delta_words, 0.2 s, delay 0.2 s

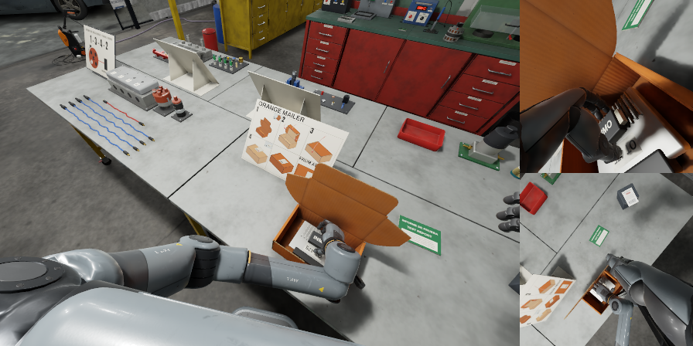R 356 237 198, -61 56 56, 54 81 -22, 28, tips 57 103 74, 33 143 96, 6 153 101, -22 144 97. L 221 708 254, -28 94 20, -58 0 -81, 63, tips 16 -7 124, 27 -88 125, 6 -84 125, -16 -84 121. Base. Camera 765, 0 78 62, 100 0 0

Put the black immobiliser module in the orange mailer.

R right 1 away 1 close 1t500500500i500500500m500500500r500499501 L right 1 up 17 away 1 tipaway 0 open 4t500500500i500497500m500495500r500498500 B500500500
